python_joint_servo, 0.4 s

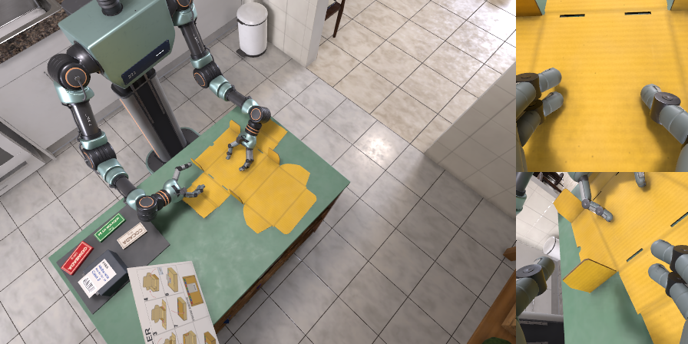R joints 14 22 84 87 -98 49, 478 -171 106, -3 90 -43, 74 -27 -61, 85, tips 0 -52 146, 12 50 147, -12 50 147. L joints 19 -7 76 43 -90 0, 528 11 22, 4 -76 -65, -100 2 -9, 70, tips 0 44 146, 12 -43 147, -12 -43 147. Torso joints 795. Base. Camera 1003 -370 1251, -27 30 -91, 76 65 -1
right.servo_j([0.249, 0.389, 1.471, 1.520, -1.704, 0.858])
right.gripper.move(0.085)
right.move_thumb(0.000, -0.052, 0.146)
right.move_index(0.012, 0.050, 0.147)
right.move_middle(-0.012, 0.050, 0.147)
left.servo_j([0.336, -0.116, 1.325, 0.748, -1.569, 0.004])
left.gripper.move(0.070)
left.move_thumb(0.000, 0.044, 0.146)
left.move_index(0.012, -0.043, 0.147)
left.move_middle(-0.012, -0.043, 0.147)
torso.move(0.795)
base.move(0.000, 0.000, 0.000)

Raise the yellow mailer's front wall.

right.servo_j([0.214, 0.343, 1.498, 1.538, -1.715, 0.563])
right.move_index(0.012, 0.051, 0.147)
right.move_middle(-0.012, 0.051, 0.147)
left.servo_j([0.319, -0.121, 1.307, 0.720, -1.523, -0.030])
left.gripper.move(0.072)
left.move_middle(-0.012, -0.046, 0.147)
torso.move(0.794)
